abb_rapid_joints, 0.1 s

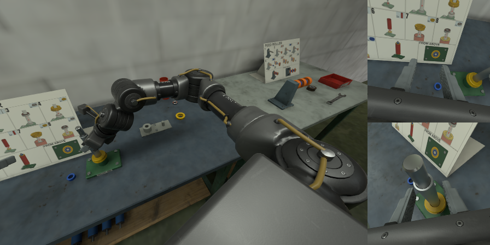R joints 84 22 -81 109 -56 -32 -62, 588 17 153, 53 53 -66, 71 -70 0, 48. L joints 71 49 -53 123 -70 -35 -59, 605 223 213, 75 -34 -56, -41 -91 0, 41. Torso joints 747. Base. Head -39 44. Camera 115 -51 567, 56 -46 -69, -63 -77 0
T_ROB_R: MoveAbsJ [84.2,21.9,-81.5,108.5,-56.1,-31.9,-62.3], vmax, fine, tool0;
T_ROB_R: g_MoveTo 48.4;
T_ROB_L: MoveAbsJ [71.0,49.5,-52.7,123.3,-70.0,-34.7,-59.3], vmax, fine, tool0;
T_ROB_L: g_MoveTo 41.5;
Set_torso [746.9];
Set_base [0.0,0.0,0.0];
Set_head [-39.2,43.7];

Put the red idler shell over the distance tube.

T_ROB_R: MoveAbsJ [87.5,26.8,-81.5,116.2,-59.3,-31.7,-55.5], vmax, fine, tool0;
T_ROB_R: g_MoveTo 87.4;
T_ROB_L: MoveAbsJ [71.4,49.3,-52.8,123.4,-70.4,-34.6,-58.9], vmax, fine, tool0;
Set_torso [745.4];
